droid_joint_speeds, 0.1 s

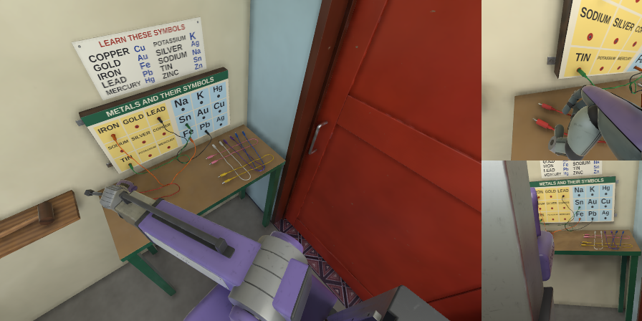R joints -16 76 103 -33 -42 92, 742 142 55, 32 31 -90, 66 -75 -2, 8, tips 18 28 104, 18 67 105, 6 36 87, -8 31 78, -18 32 70. Torso joints 656. Base. Camera 13 117 855, 48 -46 -74, -69 -72 0

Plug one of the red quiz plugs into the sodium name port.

[0.04, 0.01, 0.084, -0.02, -0.02, -0.01, 0.91, 0.000, 0.000, 0.000, 0.000, 0.000, 0.000, 0.000, 0.000, 0.000, 0.000, 0.000, 0.000, 0.000, 0.000, 0.000, 0.000, 0.000, 0.000, 0.00]
